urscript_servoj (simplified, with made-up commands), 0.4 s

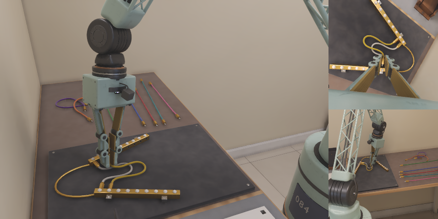R joints 27 34 114 24 34 -159, 684 -244 47, 12 19 -97, 92 35 18, 11. Torso joints 7. Base. Camera 751 384 547, -31 -82 -48, -94 34 2
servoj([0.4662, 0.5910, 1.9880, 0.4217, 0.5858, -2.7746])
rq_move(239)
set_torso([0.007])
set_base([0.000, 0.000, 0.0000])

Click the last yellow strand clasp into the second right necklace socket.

servoj([0.4755, 0.6063, 1.9764, 0.4371, 0.5857, -2.7891])
rq_move(255)
set_base([0.000, 0.000, 0.0001])
